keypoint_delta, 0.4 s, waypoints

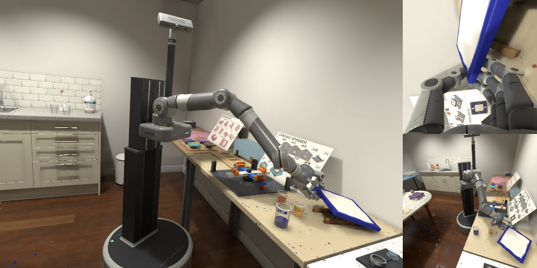R 609 420 1012, 83 52 21, -53 85 -5, 15, tips 0 -19 174, 30 23 178, 0 19 177, -30 17 177. Base. Camera 516, 2 20 98, 99 -10 0

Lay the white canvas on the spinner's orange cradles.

R499502494497497509515474511t500502499i500497499m500497499r500498500 B500500500
